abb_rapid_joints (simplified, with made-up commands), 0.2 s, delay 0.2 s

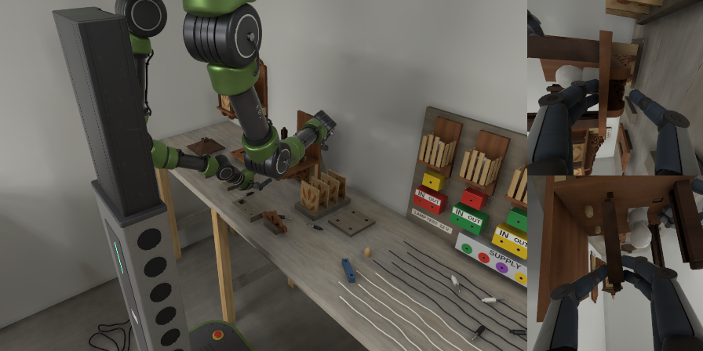R joints -21 18 73 36 -35 -156, 615 141 1062, 1 81 -58, -100 1 0, 13, tips 0 -16 144, 12 15 147, -12 15 146. L joints -6 -19 83 -10 -23 14, 492 199 914, 99 0 -14, -14 0 -99, 40, tips 0 29 146, 12 -28 146, -12 -28 146. Torso joints 824. Base. Camera -337 -934 1711, 50 71 -50, 81 -59 -3
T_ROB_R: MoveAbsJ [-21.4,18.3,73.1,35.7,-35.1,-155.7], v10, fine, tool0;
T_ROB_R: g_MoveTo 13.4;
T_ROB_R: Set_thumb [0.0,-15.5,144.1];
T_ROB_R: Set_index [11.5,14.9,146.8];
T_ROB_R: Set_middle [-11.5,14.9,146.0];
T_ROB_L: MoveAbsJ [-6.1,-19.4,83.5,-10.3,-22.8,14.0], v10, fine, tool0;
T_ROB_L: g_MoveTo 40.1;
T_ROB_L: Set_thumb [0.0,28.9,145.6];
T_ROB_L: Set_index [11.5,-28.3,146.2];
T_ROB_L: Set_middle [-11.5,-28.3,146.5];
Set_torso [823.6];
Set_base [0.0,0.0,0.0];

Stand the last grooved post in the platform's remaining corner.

T_ROB_R: MoveAbsJ [-20.9,19.7,70.6,38.4,-36.1,-158.8], v60, fine, tool0;
T_ROB_R: g_MoveTo 0.0;
T_ROB_R: Set_thumb [0.0,11.5,130.0];
T_ROB_R: Set_index [11.5,-12.0,133.8];
T_ROB_R: Set_middle [-11.5,-7.3,135.9];
T_ROB_L: MoveAbsJ [-6.1,-19.1,82.6,-9.8,-23.5,13.5], v40, fine, tool0;
T_ROB_L: g_MoveTo 24.6;
T_ROB_L: Set_thumb [0.0,28.9,145.9];
T_ROB_L: Set_index [11.5,-12.3,141.7];
T_ROB_L: Set_middle [-11.5,-11.8,142.4];
Set_base [0.1,0.1,0.0];
